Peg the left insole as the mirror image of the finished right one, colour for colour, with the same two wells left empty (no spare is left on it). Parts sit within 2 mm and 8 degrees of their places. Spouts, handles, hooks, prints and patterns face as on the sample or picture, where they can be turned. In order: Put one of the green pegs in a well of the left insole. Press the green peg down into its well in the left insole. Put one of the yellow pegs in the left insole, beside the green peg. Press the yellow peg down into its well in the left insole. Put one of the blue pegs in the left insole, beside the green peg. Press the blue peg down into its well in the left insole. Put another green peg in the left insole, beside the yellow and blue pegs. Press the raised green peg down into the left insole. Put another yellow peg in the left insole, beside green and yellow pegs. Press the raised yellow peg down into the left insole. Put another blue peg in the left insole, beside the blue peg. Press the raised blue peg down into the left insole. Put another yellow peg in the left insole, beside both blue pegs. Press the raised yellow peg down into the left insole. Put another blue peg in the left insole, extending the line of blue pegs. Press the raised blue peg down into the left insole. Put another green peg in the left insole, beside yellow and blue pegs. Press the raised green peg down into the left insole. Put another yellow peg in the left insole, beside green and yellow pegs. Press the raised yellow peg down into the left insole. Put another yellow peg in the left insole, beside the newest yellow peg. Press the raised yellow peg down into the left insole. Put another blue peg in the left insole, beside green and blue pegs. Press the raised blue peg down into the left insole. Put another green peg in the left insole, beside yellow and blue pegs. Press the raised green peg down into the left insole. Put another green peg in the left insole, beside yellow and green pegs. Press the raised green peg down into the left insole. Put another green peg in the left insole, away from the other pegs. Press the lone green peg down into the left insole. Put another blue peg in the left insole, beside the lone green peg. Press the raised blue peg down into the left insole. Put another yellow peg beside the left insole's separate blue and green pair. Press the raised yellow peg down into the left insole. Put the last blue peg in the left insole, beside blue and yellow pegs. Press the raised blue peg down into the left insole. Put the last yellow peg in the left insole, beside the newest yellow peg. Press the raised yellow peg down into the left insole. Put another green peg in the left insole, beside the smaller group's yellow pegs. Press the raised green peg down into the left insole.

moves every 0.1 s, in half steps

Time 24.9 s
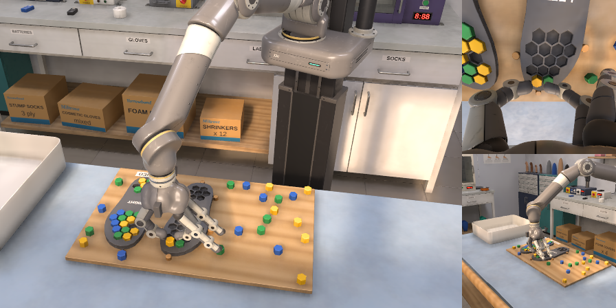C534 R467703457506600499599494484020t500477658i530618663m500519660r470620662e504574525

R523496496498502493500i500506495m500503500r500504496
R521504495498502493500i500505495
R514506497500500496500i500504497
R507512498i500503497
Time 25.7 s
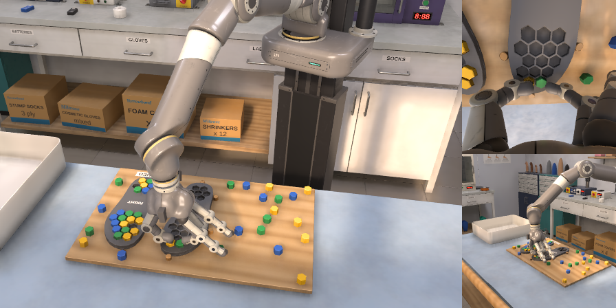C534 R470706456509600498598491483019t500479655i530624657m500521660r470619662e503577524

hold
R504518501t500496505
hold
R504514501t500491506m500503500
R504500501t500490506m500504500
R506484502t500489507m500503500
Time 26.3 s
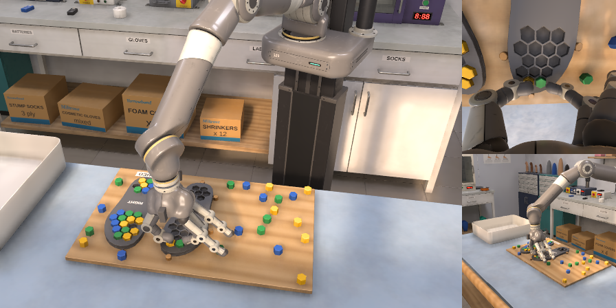C534 R471706456509600498598491483024t500477656i530624657m500523660r470619662e504576524

R518476509499502497500t500490505
R537476516499506497500t500496502
R557486523501506498500t500502498
R574496525501504498500t500504497
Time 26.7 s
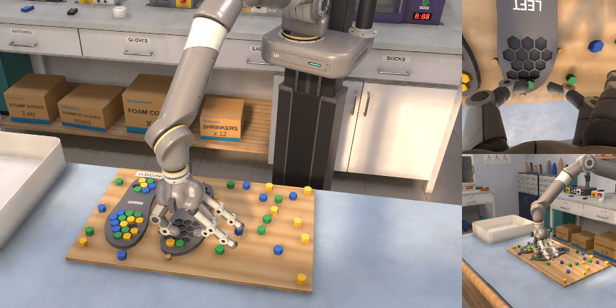C534 R479701459511599498597489480033t500469661i530624657m500525660r470619662e506567526

R578500527499504497500
R577498529499506497500
R576498530501506498500
R575500528501506498500
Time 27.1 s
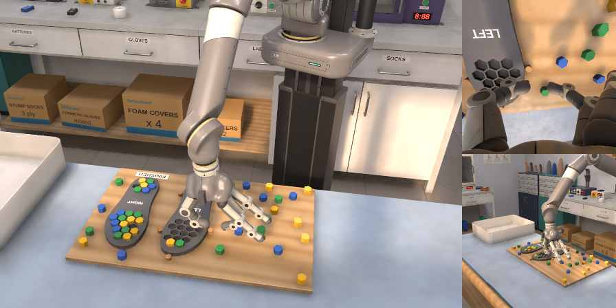C534 R496701465512599497596488476029t500472658i530624657m500525660r470619662e512557527

R562506523501506496500
R547510517501504496500
R530510511501504498500
R519508507
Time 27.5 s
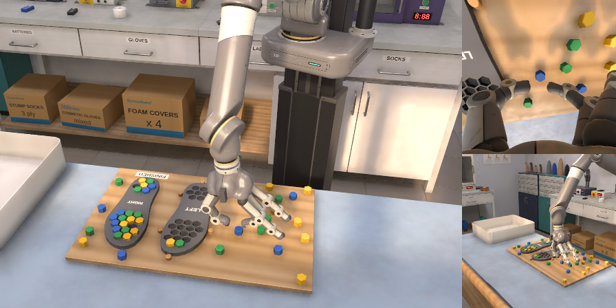C534 R507703469513599496595487473029t500472658i530624657m500525660r470619662e516554526

R509504503
hold
hold
R514496492500514500500e520496492
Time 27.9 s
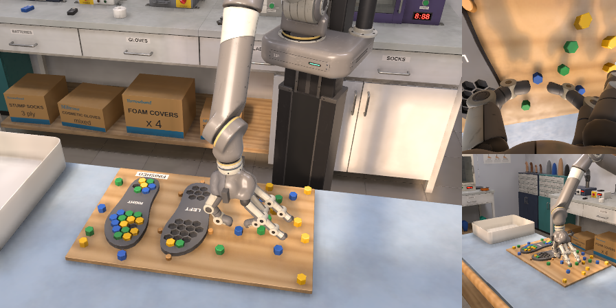C534 R508703469513599497595487472029t500472658i530624657m500525660r470619662e516554526

R528490481500526500500
R549490467501528503500
R561494456501530503500
R567496452501530503500
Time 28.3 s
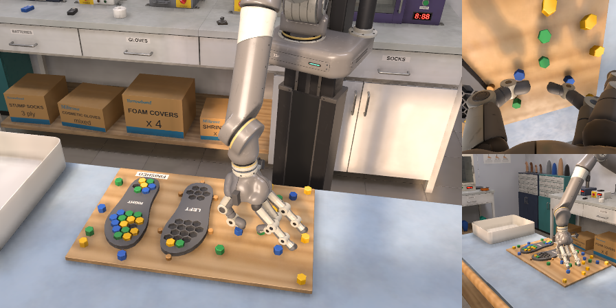C534 R518702462511599494587487452029t500472658i530624657m500525660r470619662e526553522

R565498456501530503500
R556502463499530502500
R542508473499528502500t500501500
R526510482499520502500
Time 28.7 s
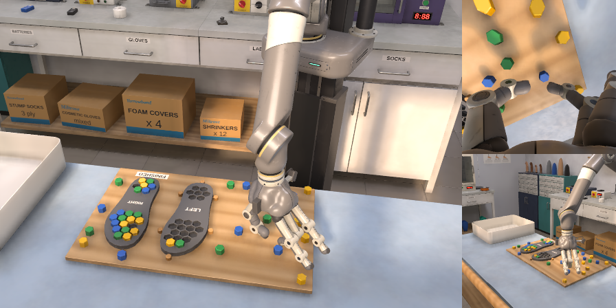C534 R530702454508599493574489434029t500472658i530624657m500525660r470619662e539555517

R515508488499514502500
R508504495
R503502499500502500500
hold
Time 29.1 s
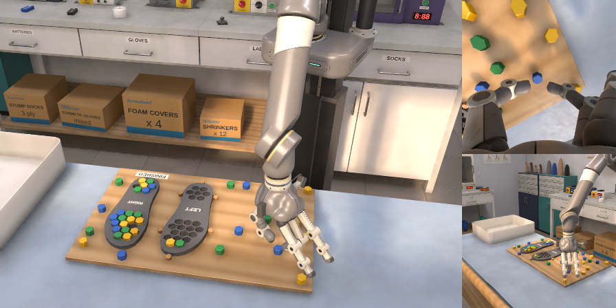C534 R532704452507599492569490429029t500473658i530624657m500525660r470619662e542556516

hold
R499508502t500504500m500496500r500506495
R500518504t500505500m500495500
R500520504m500495500
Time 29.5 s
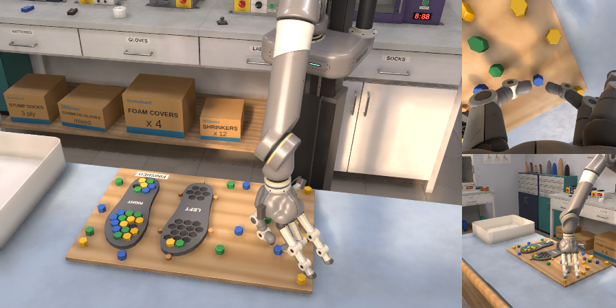C534 R533706453507599493569490429022t500476658i530624657m500521660r470623659e542558515

R499514502t500504500m500495500
R498506499m500495500
Rt500503500m500495500
Rt500504499m500495500
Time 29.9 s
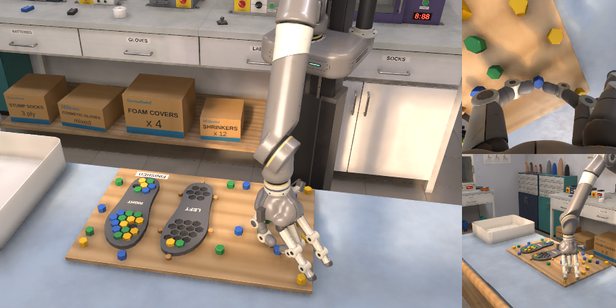C534 R532708453507599492569490429014t500479659i530624657m500516660r470624658e541559515

Rt500504499m500495500
R500498500t500500499m500498499
R500496500i500496503r500498501
R500490500i500494505r500497502
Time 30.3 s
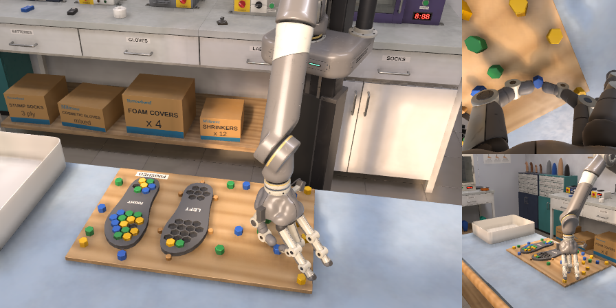C534 R532707453507599492569490429013t500479658i530622659m500515660r470622660e542559515

R499482502t500502499i500494505m500497498r500497503
R495472502500496500500i500495504
R484468503500492500500r500502498e498480510
R463474503502486501500i500497502
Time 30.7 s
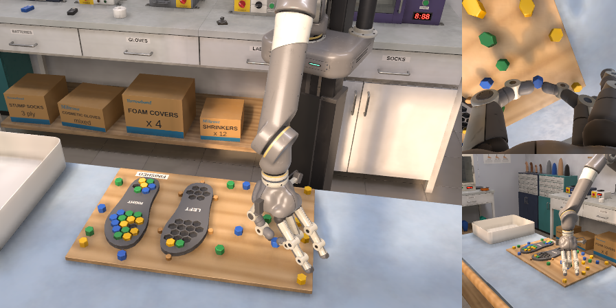C534 R530701453507599493573490432013t500479658i530617663m500515660r470617663e541555517

R442484506502480501500
R422494509502476501500
R411498510501476503500
R409500511501476503500
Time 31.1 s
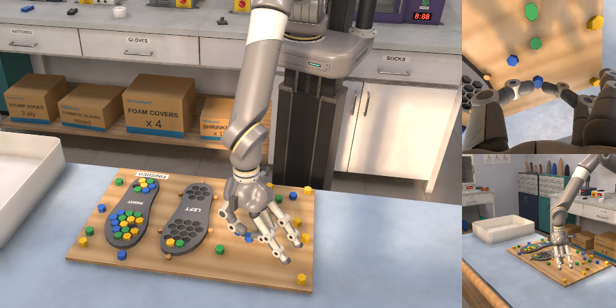C534 R512700455507600495584492446013t500479658i530615664m500515660r470615665e531555519

R410500512501476503500
R409500511501478503500
R409500511501478503500
R411500510501478503500
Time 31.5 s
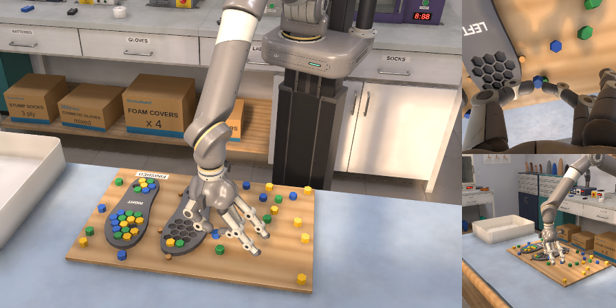C534 R492700458506600497592494462013t500479658i530615664m500515660r470615665e519559522

R413500510501478503500
R428500510501476503500
R447500506499478502500
R467504503499482502500
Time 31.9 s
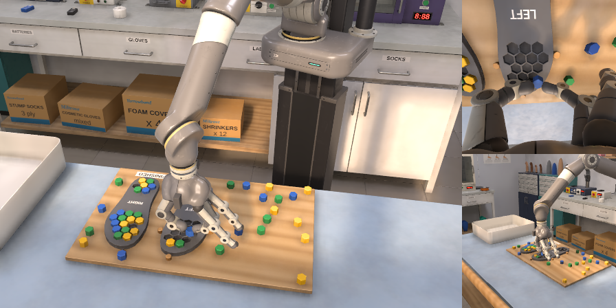C534 R478700460505600499598495479013t500479658i530615664m500515660r470615665e510564525

R480504501499488502500
R489506500502494501500
R497508501
R500506500
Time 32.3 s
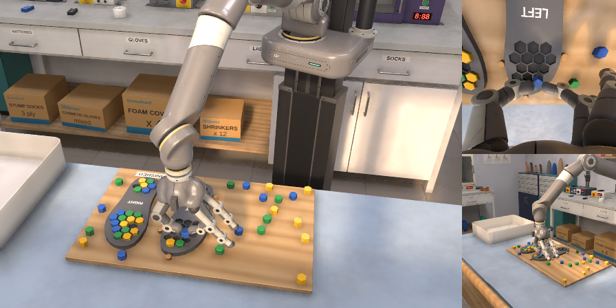C534 R476701460505600500598495483013t500479658i530615664m500515660r470615665e508566525

R500502500
hold
hold
R501504498500498500500
R501508496
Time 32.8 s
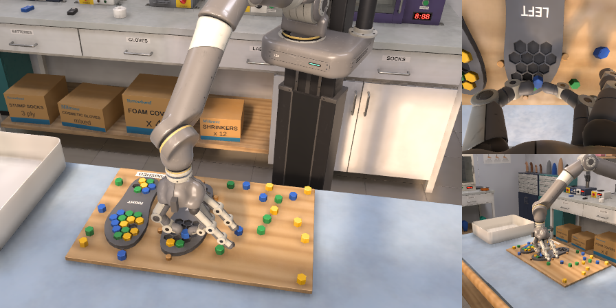C534 R476702460505600500599495484013t500479658i530615664m500515660r470615665e508567525

R501510498500498500500
R500512500
R502512501
R502512501
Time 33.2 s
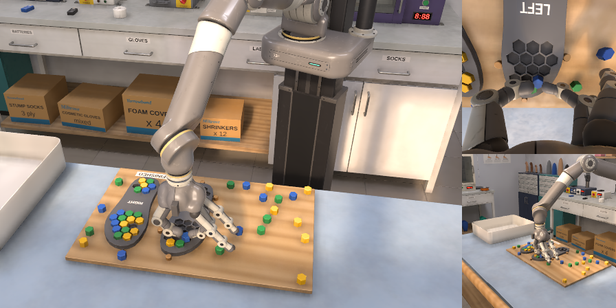C534 R476705460505600500599495485013t500479658i530615664m500515660r470615665e508569524

hold
hold
R500502500
hold
Rt500501500r500504497
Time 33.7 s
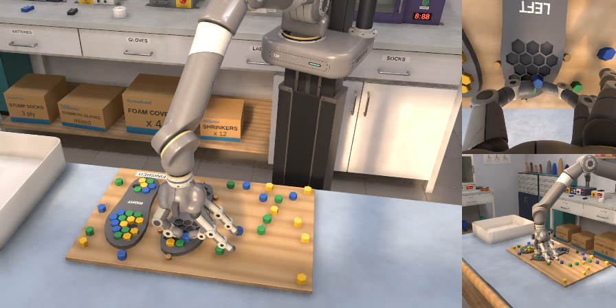C534 R476705460505600500599495485013t500479658i530615664m500515660r470615665e508569524

Rm500499500r500501499
R500500500t500499500m500501500r500501500
R500498500t500498500m500502500r500499501
R500496500t500496500m500504500
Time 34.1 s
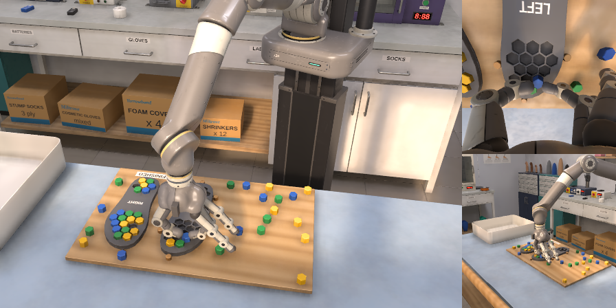C534 R476705460505600500599495485014t500479658i530615664m500516660r470616664e508569524

R500490500498500499500t500497500i500502499m500505500r500501499e504492500
R504484500499500497500t500499500i500506496r500505496
R515488499500500496500i500507495r500507494
R524496498498502493500i500506495r500507494
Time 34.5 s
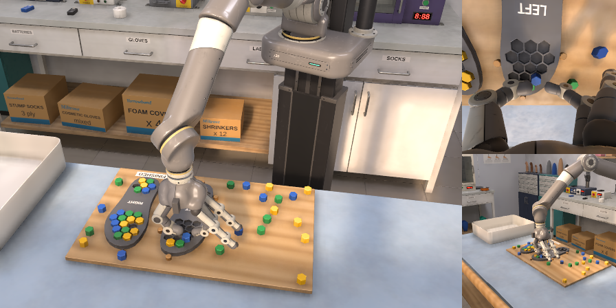C534 R477702460506600499599493485021t500477658i530621660m500520660r470620661e508567524

R522502499498502493500
R515506499r500504496
R509514499501500498500i500503497r500504496
R503520499501500498500r500504496
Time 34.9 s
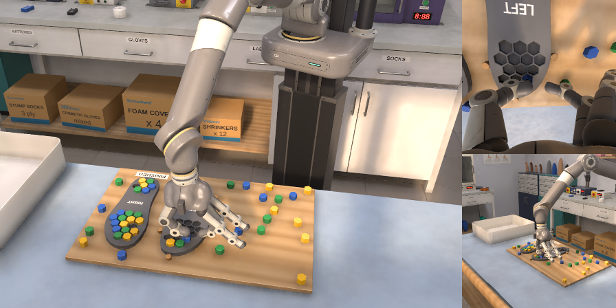C534 R481704459510600498598490484021t500477658i530622659m500521660r470621660e508568524

R499526502
R499528504
R499522502t500498502
Rt500496504
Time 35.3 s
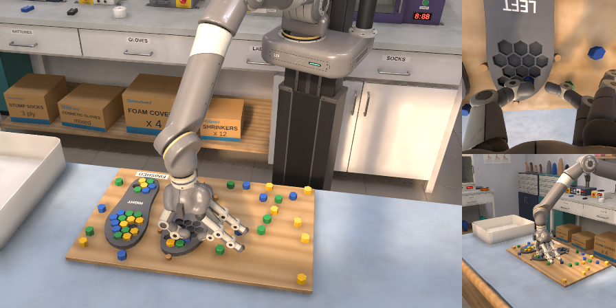C534 R480706459509600498598491483018t500480654i530622659m500521660r470621660e507570524

Rt500495505
Rt500494506
R504514501t500489507m500504500
R504500501t500488507
R506484502501502496500t500487508
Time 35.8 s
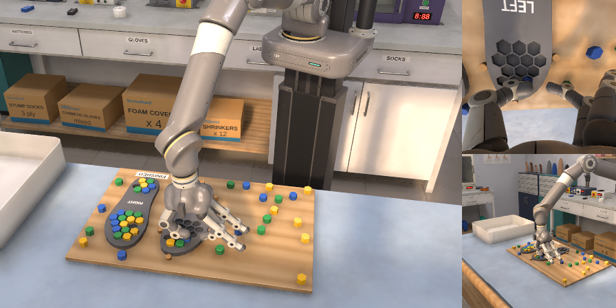C534 R481705459509600498598490483026t500475658i530622659m500524660r470621660e508569524

R517478495501516498500t500488506
R533480487498528499500t500494502
R545488483500534500500t500502498
R543496482500536500500t500505497
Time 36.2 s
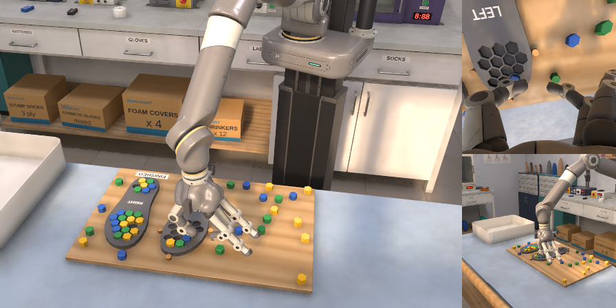C534 R488702456509599496592490462033t500468660i530622659m500525660r470621660e512565523

R540504483501536498500t500506497
R539508482500534500500
R530510488500530500500
R520510492500526500500
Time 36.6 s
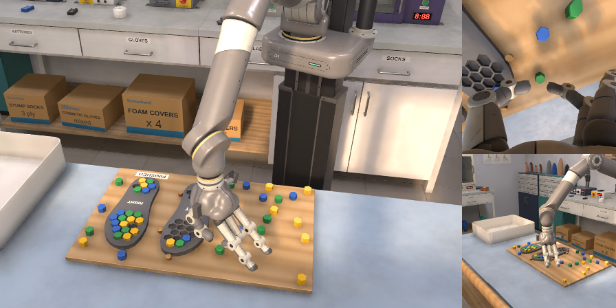C534 R496704453508599494580490440029t500473658i530622659m500525660r470621660e519564520

R509506499500514500500
hold
hold
hold
R501508498500502500500t500503500i500502498m500495500r500504497
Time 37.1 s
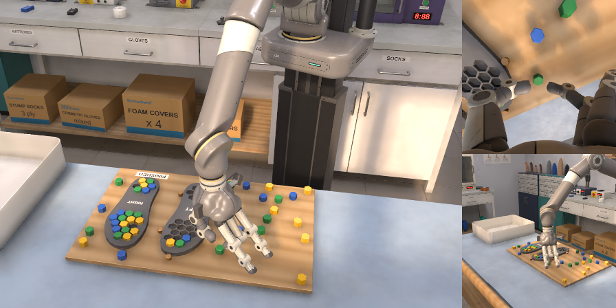C534 R496704453508599494577490437029t500473658i530622659m500525660r470621660e520564519

R501516498
R500518500t500503500m500495500
R499514502t500504500i500503497m500495500
Rm500495500
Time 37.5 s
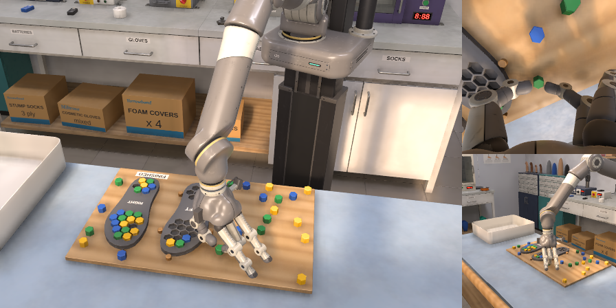C534 R496708453508599494577490437020t500476658i530621660m500519660r470624657e520567518

R500502500t500504500m500495500
Rt500504500m500495500
R500500500t500504499m500495500
R500496500t500500499i500503497m500498499r500499501
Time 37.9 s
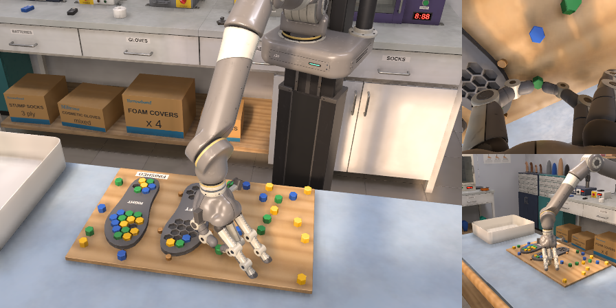C534 R496708453508599494577490437013t500479659i530621660m500515661r470625657e520567518

R500496500i500501499m500498498r500496503
R500490500r500495504
R499482502t500502499i500500499m500497499r500495504
R495474502500496500500i500501499r500495504
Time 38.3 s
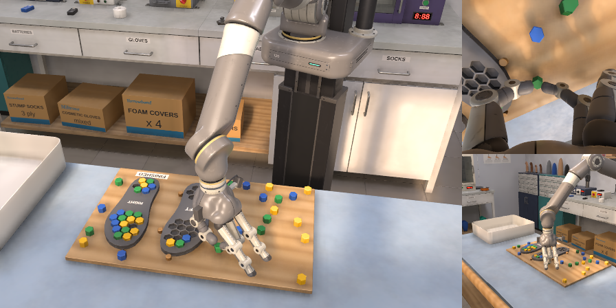C534 R496705453508599494577490437013t500478658i530619662m500514660r470620661e520565519

R485472505500490500500i500501499
R464476510501478503500
R442484517501468503500e474500514
R421492524501464503500r500499501
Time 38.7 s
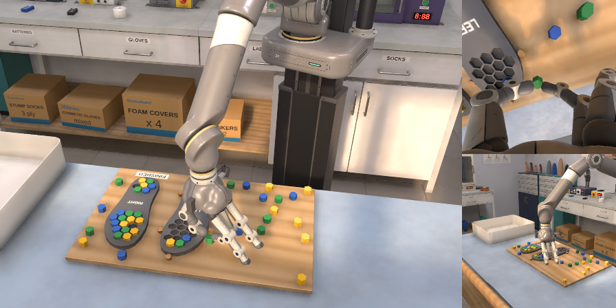C534 R489700455507600495586491450013t500479658i530616664m500514661r470617664e516563522

R409498528503464503500
R423500523503464503500
R447502517500466504500
R469504510500474504500
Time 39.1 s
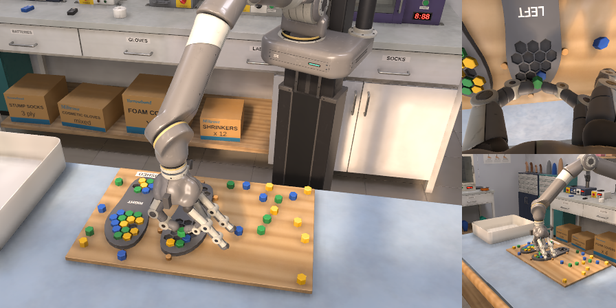C534 R472700460506600498597494475013t500479658i530616664m500514661r470616664e507566525

R481504506501484503500
R489506502502492501500
R496508500
R500506500
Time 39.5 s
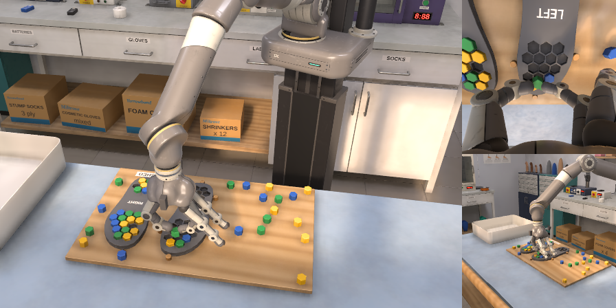C534 R470701461505600500598495483013t500479658i530616664m500514661r470616664e506569526

R500502500499500502500
hold
R502500501
hold
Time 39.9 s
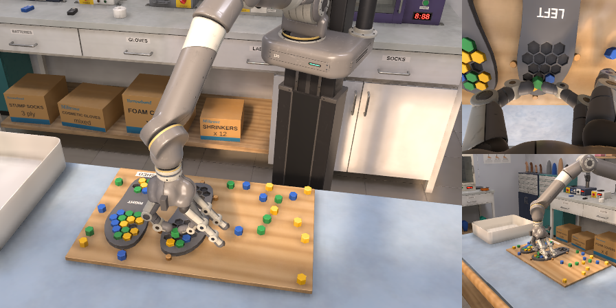C534 R470702461504600500599496483013t500479658i530616664m500514661r470616664e506568526

R503504499
R503508499498498499500
R503512499
R502512501
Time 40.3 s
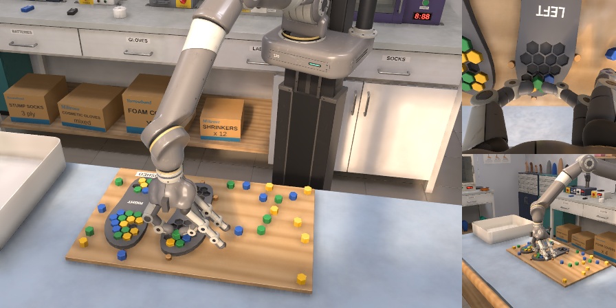C534 R470703461504600499599495484013t500479658i530616664m500514661r470616664e506569525

R500512500
R500510500
hold
R500506500
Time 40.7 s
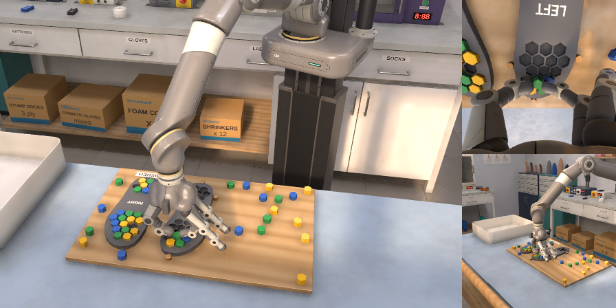C534 R470705461504600499599496484013t500479658i530616664m500515660r470616664e505570525

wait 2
R500504500t500501500i500502499m500498499
R500502500t500500501i500501500m500499500
R500500500t500498500m500502500
R500496500t500497500m500503500
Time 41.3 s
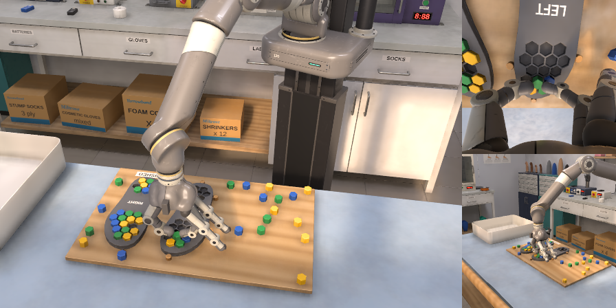C534 R470705461504600499599496484013t500479658i530617663m500515660r470616664e505570525

R500490500501500498500t500495500m500505500
R504484500501500496500t500498500i500503498m500506500r500503497
R513488499500500496500t500500499i500506495m500504500r500506495
R522496498498502493500t500501500i500506494r500507494
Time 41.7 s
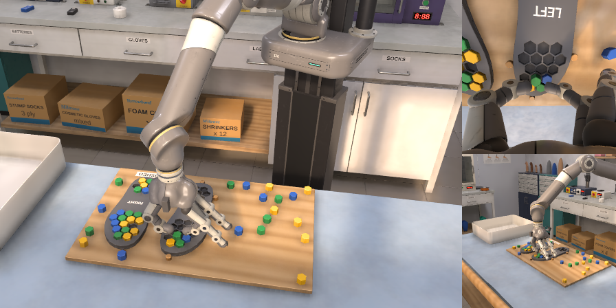C534 R472702461507600499599493484022t500475658i530619662m500520660r470618662e505569526

R520502497i500505495r500506495
R514508497500500496500t500501500i500503497r500504497
R509516499i500505496
R502522501i500505496
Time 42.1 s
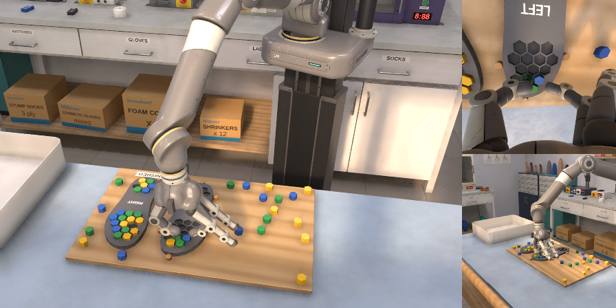C534 R475704460510600498598490484021t500477657i530620661m500521660r470625657e505570526

R499526502i500505496
R499528504
R499522504t500498503
R501520503t500496505
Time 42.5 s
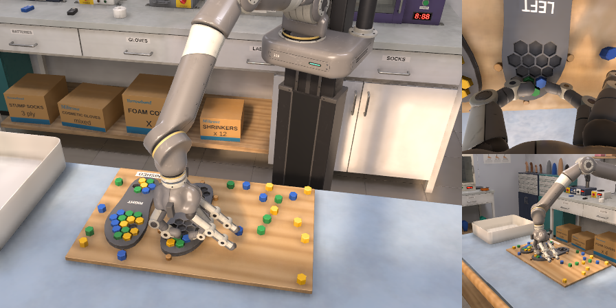C534 R474706460509600498598491484018t500480654i530624657m500521661r470625657e504572525

Rt500495506
Rt500494507
R503516503t500489507m500503499
R503500503t500487508m500504499
R506484502t500486508m500503500
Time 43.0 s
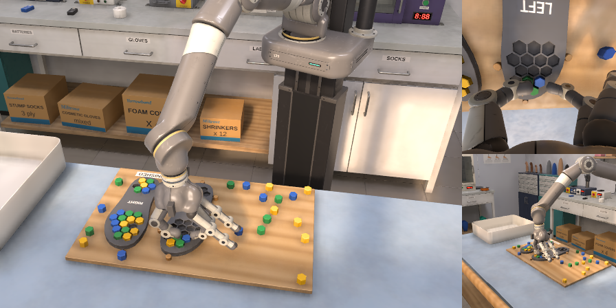C534 R475705460509600498598491484026t500475658i530625657m500524660r470624657e505571525

R517478495t500488506
R537480486
R562486472t500502498
R582496464t500506497e546492474
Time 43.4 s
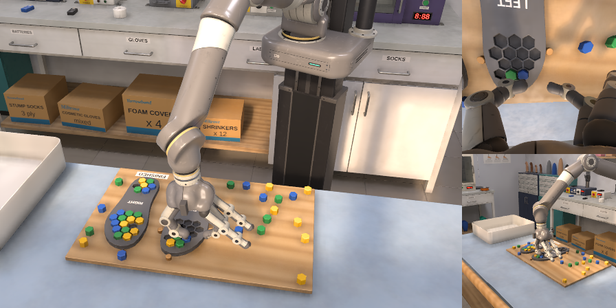C534 R485702456510599498598490484034t500468661i530625657m500525660r470624657e509567524

R587500462t500506497e553494473
R586500464t500504498
R586498464
R587498462
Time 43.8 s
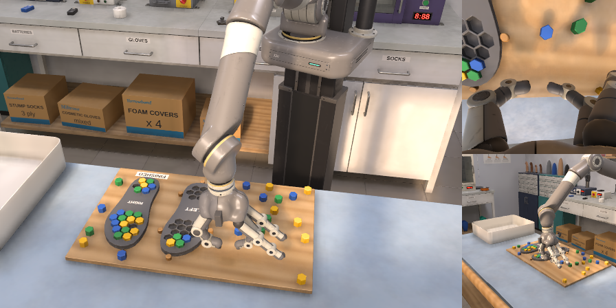C534 R504702447510599498598490484029t500473658i530625657m500525660r470624657e520566519

R587500462
R587500462
R584500463
R586500464
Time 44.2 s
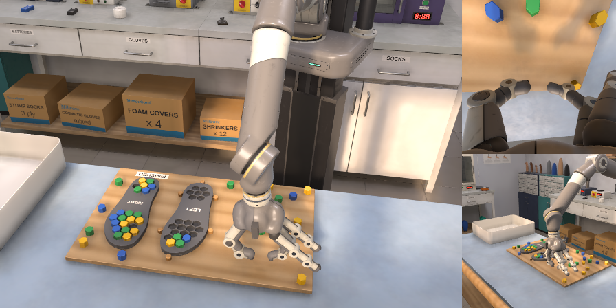C534 R524702439510600498598490484029t500473658i530625657m500525660r470624657e530568514

R586500464
R583502465
R566506471
R548510479
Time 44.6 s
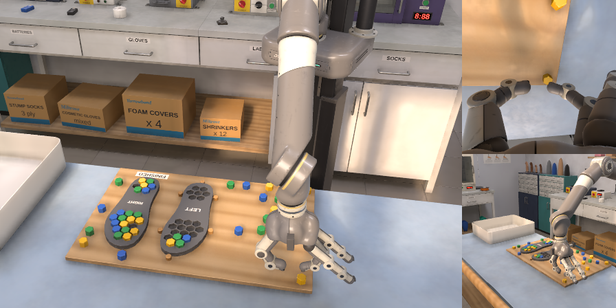C534 R540703431510600499598490484029t500473658i530625657m500525660r470624657e540572510

R530510488e525516490
R518508492
hold
hold
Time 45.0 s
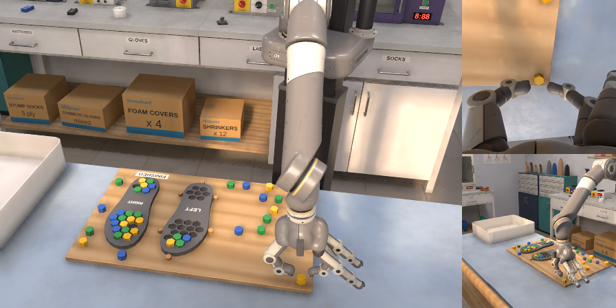C534 R544704430510600498598490484029t500473658i530625657m500525660r470624657e544575509

R498500499
R500500500500502500500
hold
hold
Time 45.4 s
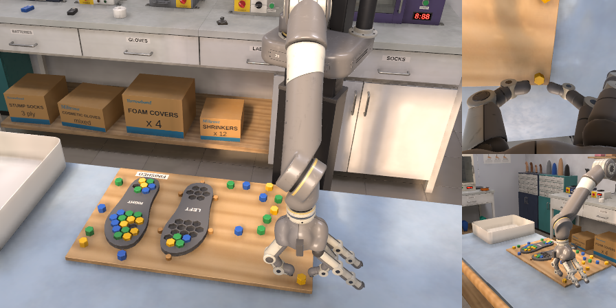C534 R544704430510599498598490483029t500473658i530625657m500525660r470624657e544575509

R502508501500506500500t500503500m500496500
R506516500500512500500t500504500m500495500
R504518500m500495500
R503512499t500504500m500495500
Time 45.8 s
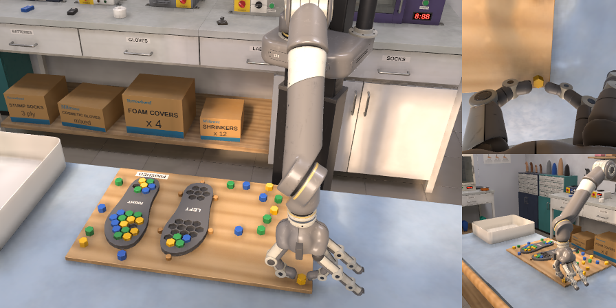C534 R544707430510600498597490478022t500476658i530625657m500520660r470624657e545576508

R500506500t500504500m500495500
Rm500495500
Rt500504499m500495500
Rt500504499m500495500
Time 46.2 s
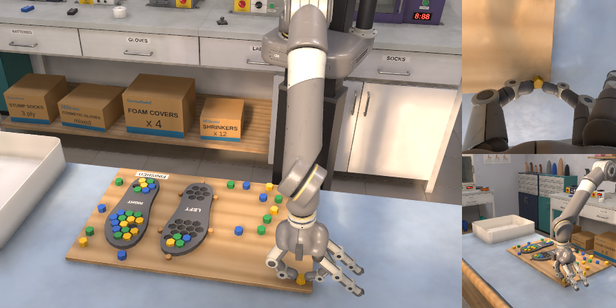C534 R544708430510599498597490478013t500479658i530625657m500515661r470624657e545577508

R500498500t500500499m500499499
R499496502t500500499i500497502m500498498r500498501
R500490500i500496503r500497503
R500482500t500502499i500495504m500497499r500497503
